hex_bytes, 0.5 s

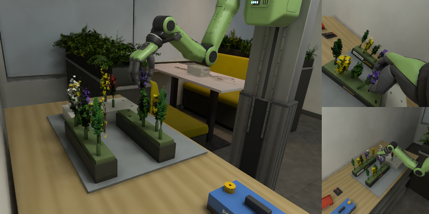R -57 202 855, 1 100 1, -77 1 -64, 34, tips 15 21 124, 24 71 125, 6 70 125, -10 40 64. Base. Camera 439, 2 33 94, 100 -6 0

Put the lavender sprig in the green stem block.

80180DA27800800800DEC80A8A27D17FE7A67E67FD7B37E78008057CA800800800
